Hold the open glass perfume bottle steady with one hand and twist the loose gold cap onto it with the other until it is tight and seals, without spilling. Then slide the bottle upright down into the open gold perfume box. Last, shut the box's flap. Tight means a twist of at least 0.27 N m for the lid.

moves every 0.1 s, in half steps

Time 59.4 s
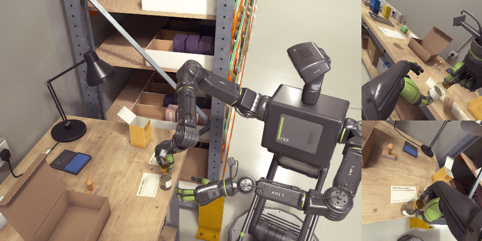C537 R481733492500600500427500568019t515523625i515571626m506543574r489540566l479539560e508663547 L503737469430535563567501574073t515497625i524410626m507409625r490460566l479461559e626725438

R503502502r501500500
R504502500i500499500
L504496500
R503498499
hold
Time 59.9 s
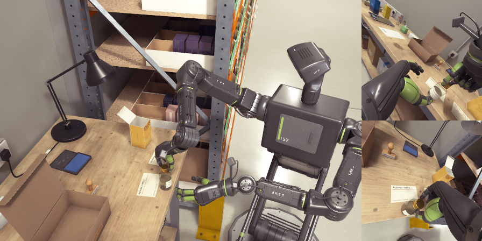C537 R481734491500600500427500568019t515522625i515571626m506543574r490540566l479539560e508663547 L503737469430535563567501574073t515497625i524410626m507409625r490460566l479461559e626725438

hold
Rt500506500i500494500
R503498502500502500500
Rt500506500i500494500
R502496501500500500500t500502499i500497499
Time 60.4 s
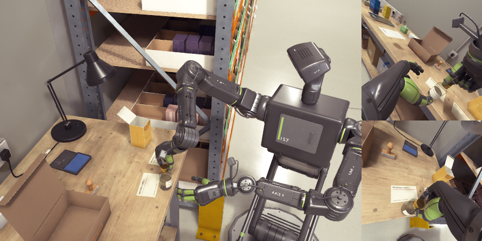C537 R481734492500600500428500569014t515526625i515567626m506543574r490540566l479539560e508663547 L503737469430535563567501574073t515497625i524410626m507409625r490460566l479461559e626725438

Rt501509497i501491497m500500499r500500499l500500499
Rt501516495i502484495m500500497r500500497l501500497
Rt502520494i503481494
R503494502m500500497r500500497
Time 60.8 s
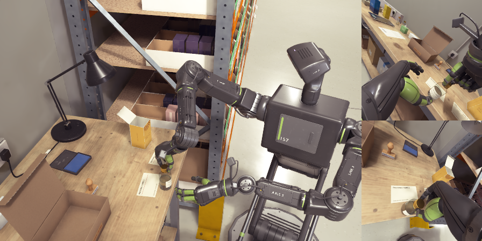C537 R481734492500600500427500569012t515527624i515566625m506543572r491540564l479539558e508663547 L503737469430535563567501574073t515497625i524410626m507409625r490460566l479461559e626725438

R500482507500498500500m500500497r500500497l501500497
R499468513m500500497
R494448522500502500500m500500497r499500497
R490432529500506500500m500500497r499500497l500500498e505492531
